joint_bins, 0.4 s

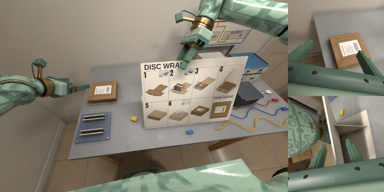R joints 108 46 -96 82 -81 116 -80, 469 -198 249, -43 50 -75, 86 -3 -51, 48. L joints 45 64 -45 117 65 -54 -142, 555 256 131, 69 -36 -62, -46 -89 0, 110. Torso joints 302. Base. Head -9 53. Camera 154 -11 508, 59 -9 -80, -15 -99 0

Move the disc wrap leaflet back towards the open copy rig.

159 122 114 90 112 185 81 220 128 128 128 129 128 128 129 255 128 128 128 128 128 128
